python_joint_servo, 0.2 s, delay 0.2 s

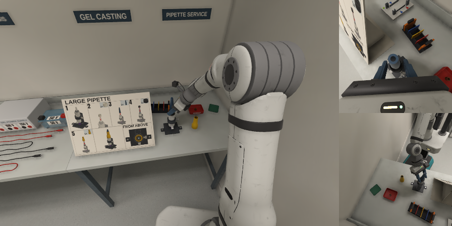R joints -11 22 109 50 39 84, 587 209 158, 21 53 -82, 93 -36 1, 45. Torso joints 432. Camera 6 159 670, 73 8 -67, 11 -99 0
arm.servo_j([-0.185, 0.390, 1.906, 0.871, 0.689, 1.469])
arm.gripper.move(0.045)
torso.move(0.432)

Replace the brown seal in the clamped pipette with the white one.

arm.servo_j([-0.166, 0.626, 1.501, 0.590, 1.296, 0.971])
